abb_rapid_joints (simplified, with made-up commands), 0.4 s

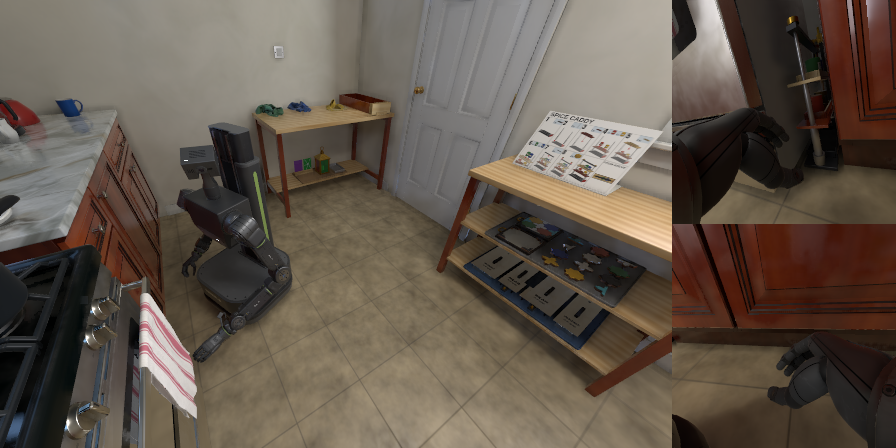R joints -56 17 13 99 136 -19 -63, 189 -311 142, 40 58 -71, 82 -57 0, 24, tips 13 21 104, 18 58 106, 3 58 105, -11 58 103, -23 60 91. L joints -20 19 -9 93 -18 2 64, 437 202 179, 53 -43 -73, -84 -26 -47, 40, tips 13 -13 105, 18 -66 105, 3 -66 105, -10 -66 102, -23 -68 92. Torso joints 202. Base. Camera 561 1004 1319, -67 -44 -60, -55 83 1
T_ROB_R: MoveAbsJ [-55.7,16.6,13.3,98.9,136.3,-18.5,-63.2], v10, fine, tool0;
T_ROB_R: g_MoveTo 23.9;
T_ROB_R: Set_thumb [12.7,21.2,104.4];
T_ROB_R: Set_index [17.8,57.6,105.6];
T_ROB_R: Set_middle [3.0,57.7,105.1];
T_ROB_R: Set_ring [-10.8,57.9,102.5];
T_ROB_R: Set_little [-23.0,59.6,91.5];
T_ROB_L: MoveAbsJ [-19.8,18.7,-9.1,93.5,-17.8,2.0,64.0], v10, fine, tool0;
T_ROB_L: g_MoveTo 40.2;
T_ROB_L: Set_thumb [12.7,-13.1,104.6];
T_ROB_L: Set_index [17.7,-66.0,105.1];
T_ROB_L: Set_middle [3.4,-65.9,105.3];
T_ROB_L: Set_ring [-10.4,-66.3,102.3];
T_ROB_L: Set_little [-23.2,-67.8,91.9];
Set_torso [201.9];
Set_base [0.0,0.0,0.0];

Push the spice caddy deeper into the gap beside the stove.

Stop;
